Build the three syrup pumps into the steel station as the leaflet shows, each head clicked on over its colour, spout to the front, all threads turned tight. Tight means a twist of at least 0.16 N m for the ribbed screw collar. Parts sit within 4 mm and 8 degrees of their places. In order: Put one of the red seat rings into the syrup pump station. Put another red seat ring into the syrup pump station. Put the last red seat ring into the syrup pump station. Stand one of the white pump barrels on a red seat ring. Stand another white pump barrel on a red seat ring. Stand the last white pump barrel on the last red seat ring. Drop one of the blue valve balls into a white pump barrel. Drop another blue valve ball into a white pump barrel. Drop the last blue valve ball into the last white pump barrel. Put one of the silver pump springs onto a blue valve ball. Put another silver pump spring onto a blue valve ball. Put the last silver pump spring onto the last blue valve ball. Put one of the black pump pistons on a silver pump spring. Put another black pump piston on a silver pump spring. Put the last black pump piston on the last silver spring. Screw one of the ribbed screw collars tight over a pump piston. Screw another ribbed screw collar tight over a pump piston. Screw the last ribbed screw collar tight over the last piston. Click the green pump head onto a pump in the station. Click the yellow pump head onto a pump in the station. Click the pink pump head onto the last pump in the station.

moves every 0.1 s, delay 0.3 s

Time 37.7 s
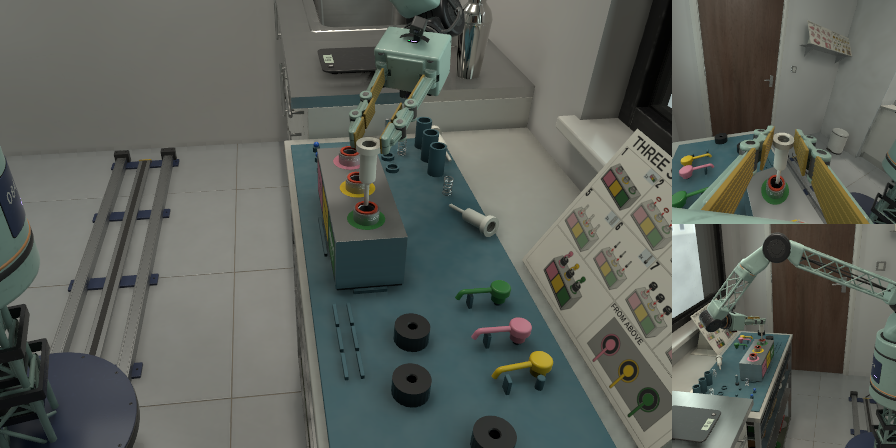C535 R514614468461527412408500540039e469506520

R500529500
R499528500
R500526500
R500520500
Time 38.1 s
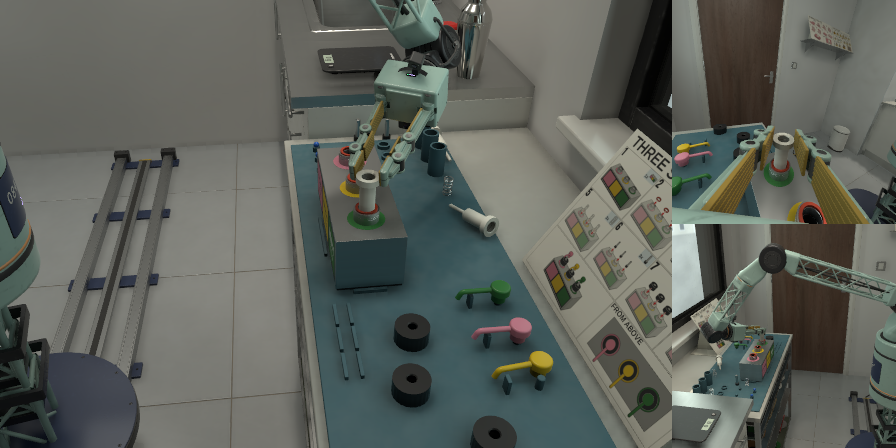C535 R514628467461526412409500540039e472516521

R500513500
R500506500
hold
hold
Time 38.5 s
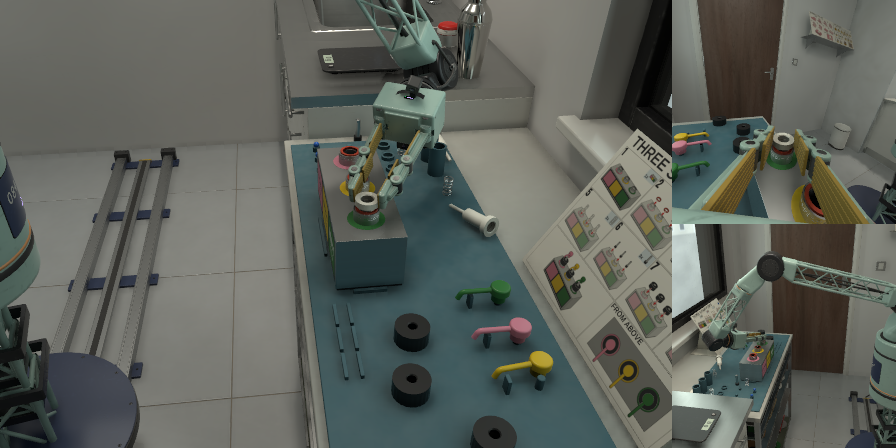C535 R514637467461526412408500540039e474523521

R500499500501500500500
R500500500
R500500500500500500511
hold
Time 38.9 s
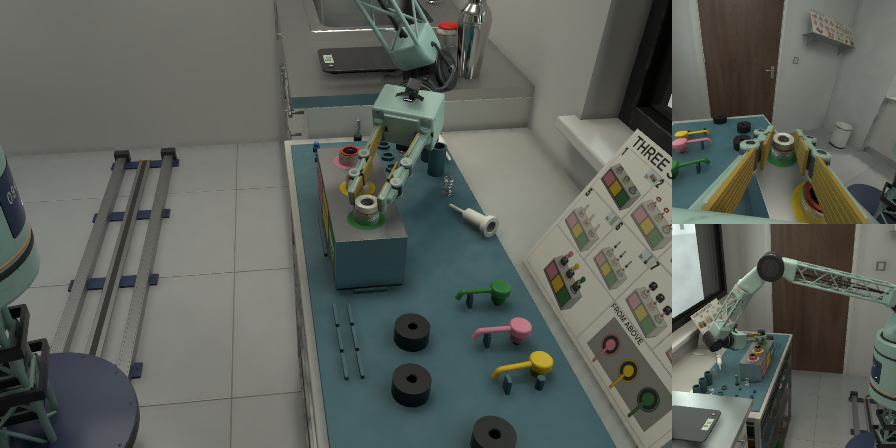C535 R514637467462527412408500540039e474523521

hold
hold
hold
hold
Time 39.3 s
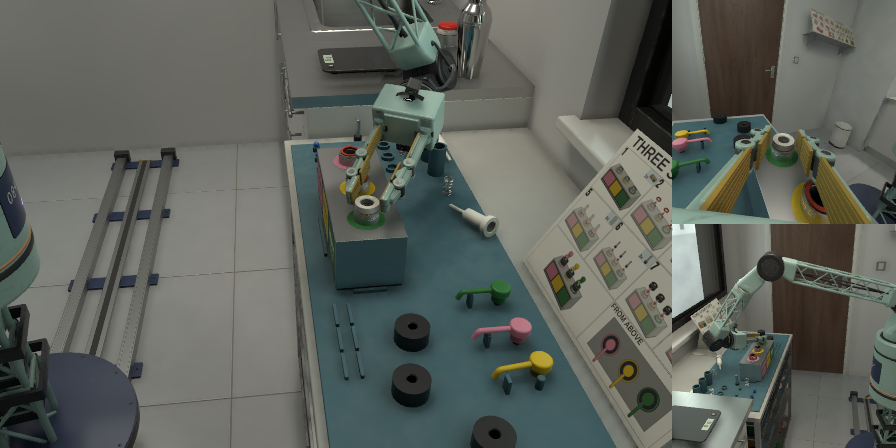C535 R514637467462527412408500540051e474523521

R503486501504498500500
R510473502510495500500
R526473504520491501503
R544486507528487502500
R551496508532486501500
R550502508534485500500
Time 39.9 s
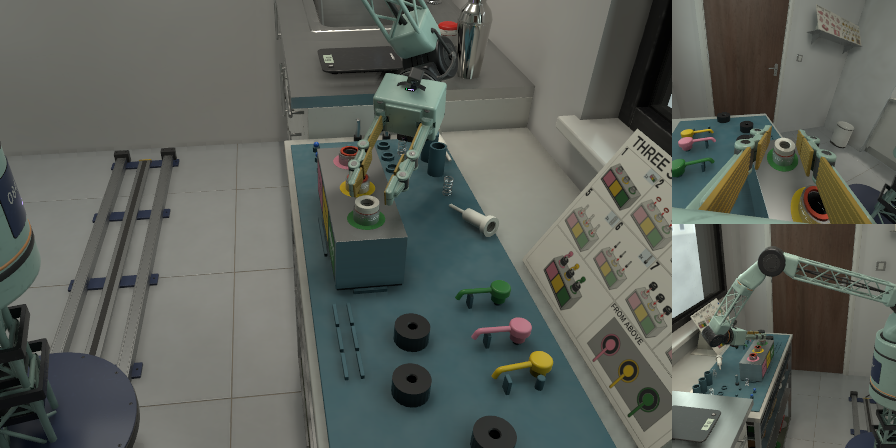C535 R517630468466536413406496534051e470508519

R549508508534483500500
R548511509535483500500
R544513509534484499500
R542514508532485499500
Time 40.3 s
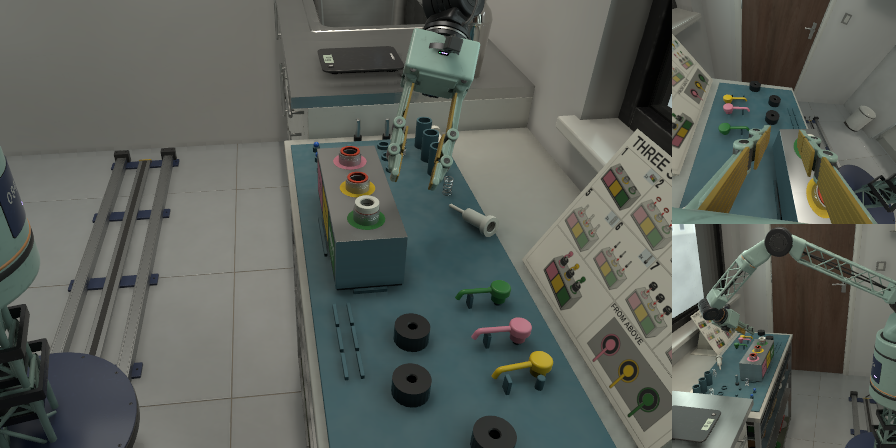C535 R538629471480570431402482509054e466493508

R539515508531486499500
R538518508531486499500
R536521507531487499500
R534526508530488499500
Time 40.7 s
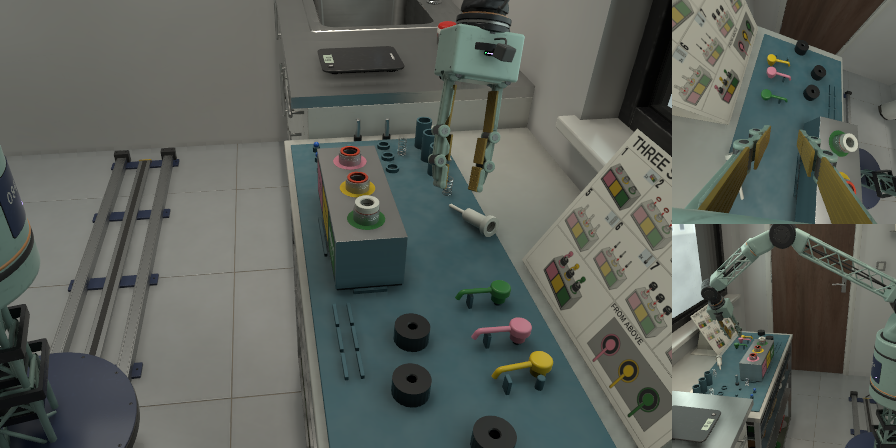C535 R557634476489593465404481479054e468492492

R533530509528488499500
R524531509525490498500
R513531508521492498500
R505523506514495498500
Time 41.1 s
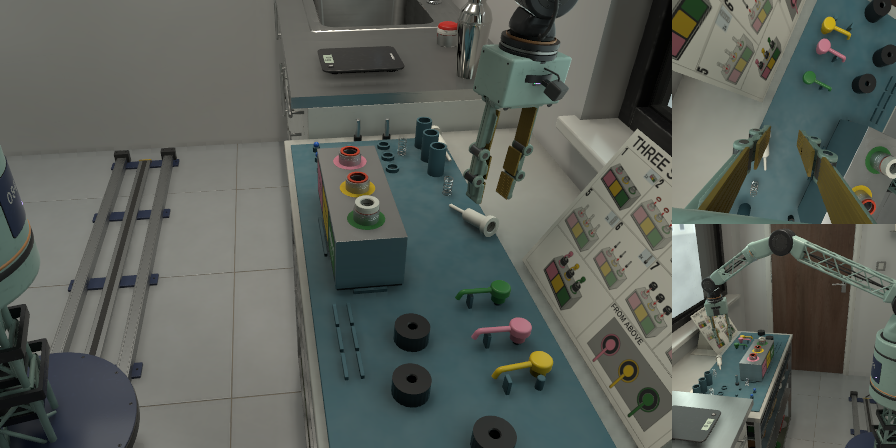C535 R572644479490599503411492456054e476509476

R502514504
R499505502
R499503500
hold
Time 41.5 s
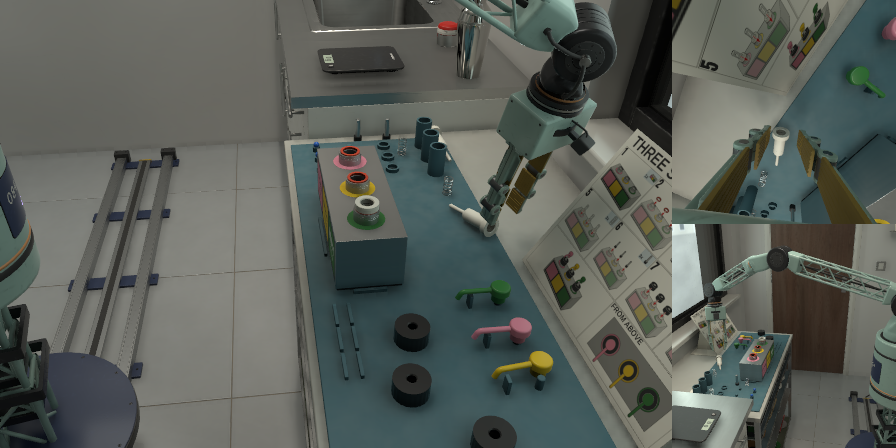C535 R577654482489596524416504446054e480523468

hold
hold
R499510504
R498520508
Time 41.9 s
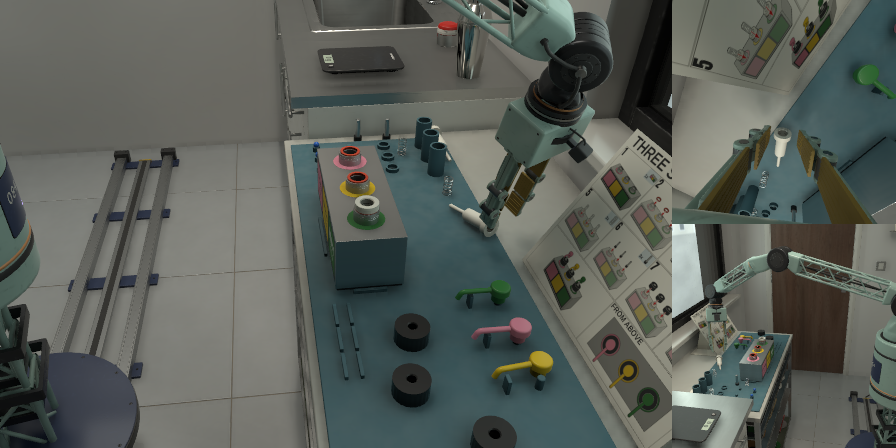C535 R577655483490596526416506446054e479522468

R498524509
R499519506
R499513503
R499510502
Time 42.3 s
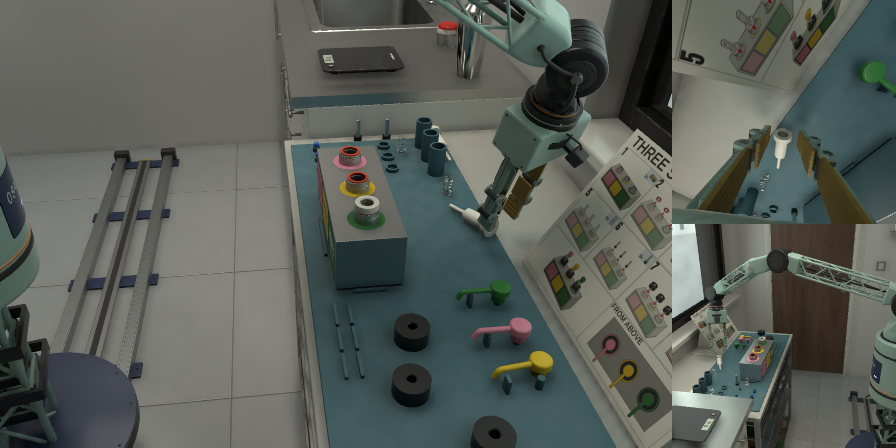C535 R576661485490596526416505446054e481526469

hold
R500501501
hold
R500500500500500500460
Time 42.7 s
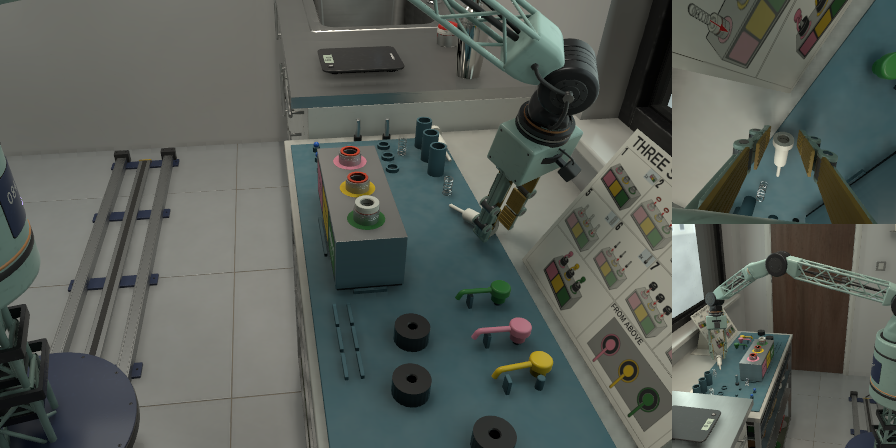C535 R576666486490596526416505446054e481528470

R500500500500500500460
R500500500500500500460
R500500500500500500460
R500500500500500500490
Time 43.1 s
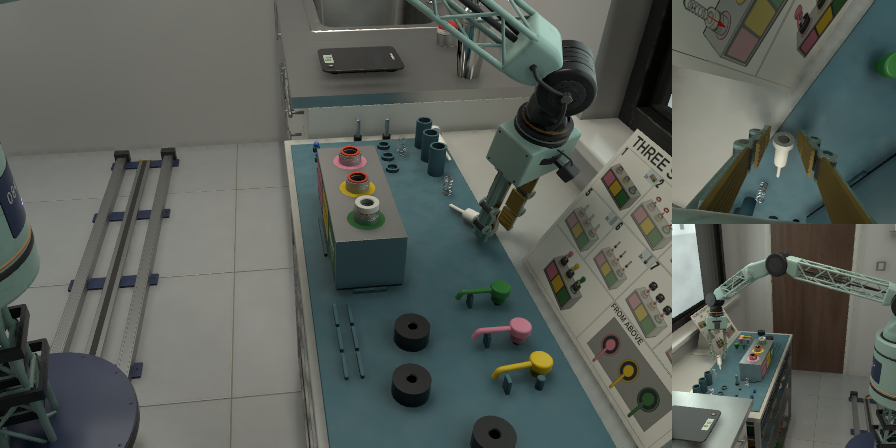C535 R576666486490596526416506446052e481528470

R500500500500500500490
R501500500500500500490
hold
R500500500
hold
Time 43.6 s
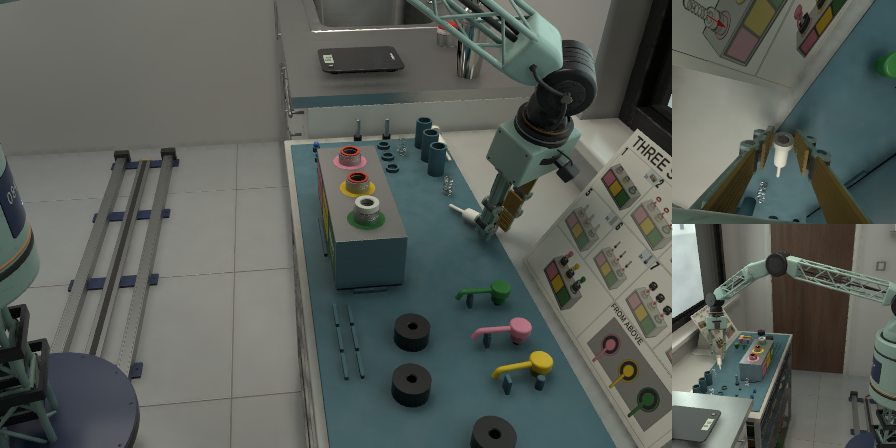C535 R576666486490596526416506446040e481528470

hold
hold
hold
R498485500497502500500
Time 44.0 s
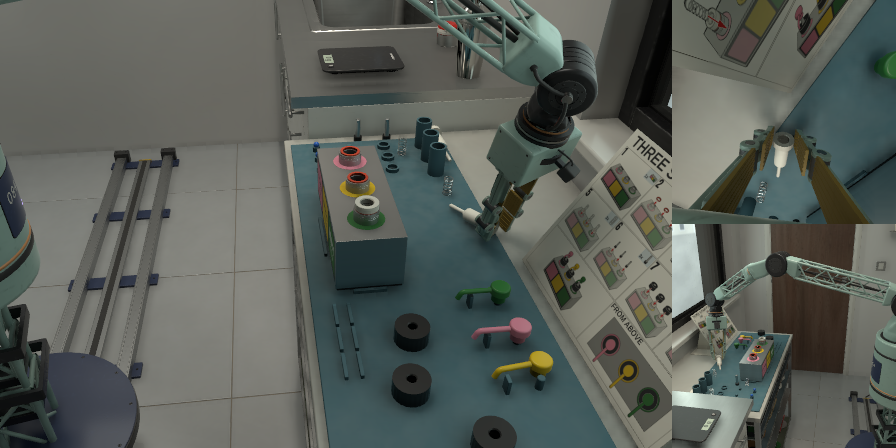C535 R576666486490596526416506446040e481528470

R494470500493505500500
R486460501486507499500
R480462502482509500500
R473461503478511501500
R468459503474512501500
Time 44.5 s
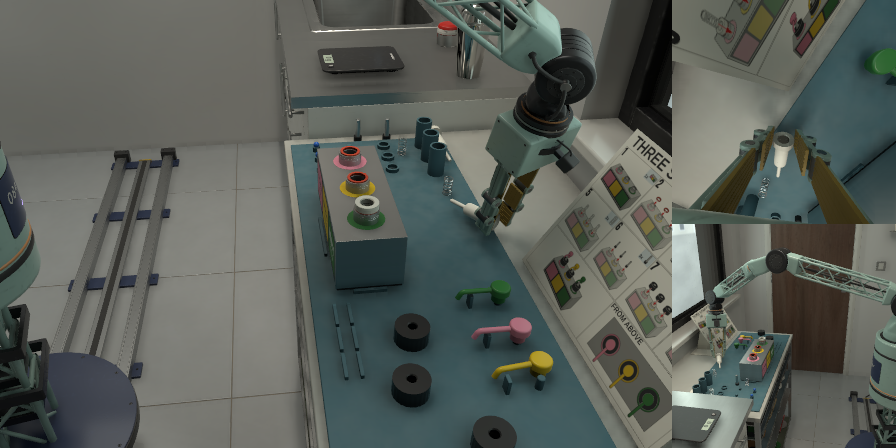C535 R574658486492598520413503451040e477513474

R465460504471513501500
R464461504470514502500
R463463504469515502500
R462463504469516502500
